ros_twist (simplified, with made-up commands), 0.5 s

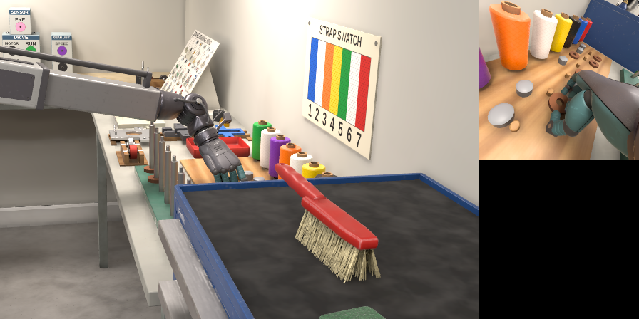R 854 40 9, 28 8 -96, 26 -96 0, 19, tips 17 22 105, 17 75 106, 6 36 87, -9 31 78, -18 32 70. Base. Camera 404 -1589 589, 26 92 -28, 96 -26 4

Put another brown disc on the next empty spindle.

twist: {linear: {x: -0.062, y: -0.006, z: 0.099}, angular: {x: 0.00, y: 0.00, z: -0.03}}
gripper: {position: 0.002}
thumb: {thumb_x: 0.000, thumb_y: 0.002, thumb_z: -0.001}
index: {index_x: 0.000, index_y: -0.005, index_z: -0.002}
middle: {middle_x: 0.002, middle_y: -0.007, middle_z: -0.014}
ring: {ring_x: 0.000, ring_y: -0.003, ring_z: -0.012}
little: {little_x: 0.003, little_y: -0.003, little_z: -0.011}
cmd_vel: {linear: {x: 0.000, y: 0.000}, angular: {z: 0.000}}
